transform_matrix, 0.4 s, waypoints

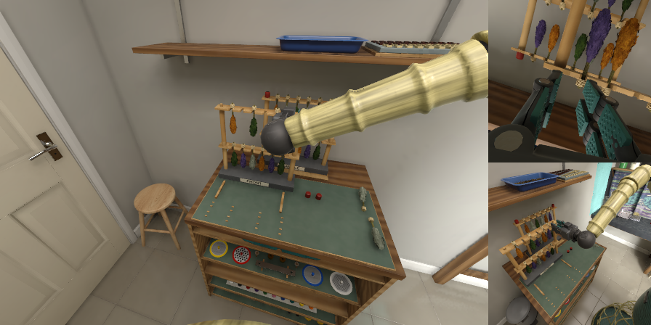R 773 -12 385, 98 -16 -15, 16 99 -3, 32. Camera 135 19 647, 78 17 -60, 21 -98 0
matrix: -0.153 0.159 0.975 0.773 -0.003 0.987 -0.161 -0.012 -0.988 -0.027 -0.150 0.385; gripper: 0.032

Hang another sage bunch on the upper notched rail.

matrix: -0.572 0.153 0.806 0.741 0.035 0.986 -0.162 -0.117 -0.820 -0.064 -0.569 0.296
